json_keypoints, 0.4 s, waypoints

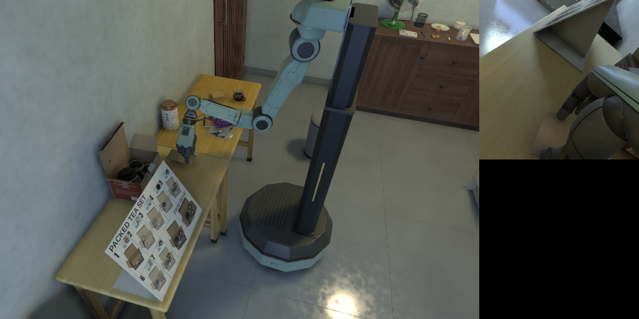R 510 249 778, 0 0 -100, -6 100 0, 30, tips 19 24 149, 19 91 150, 8 54 76, -14 51 67. Base. Camera -54 1312 1881, 20 -70 -68, -95 -31 4
{"arm": {"points": [510.1, 248.6, 898.2, 511.6, 223.8, 778.2, 508.7, 273.4, 778.2], "thumb": [19.2, 23.6, 149.0], "index": [19.2, 91.1, 150.2], "middle": [8.3, 53.7, 76.0], "ring": [-13.5, 51.5, 67.2]}, "base": [0.0, 0.0, 0.000]}

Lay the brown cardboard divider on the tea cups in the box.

{"arm": {"points": [474.5, 331.4, 975.9, 477.3, 300.0, 858.8, 474.6, 333.9, 854.7], "thumb": [20.9, 45.7, 144.1], "index": [22.1, 68.5, 145.3], "middle": [8.3, 53.1, 76.5], "ring": [-13.5, 50.7, 67.6]}}
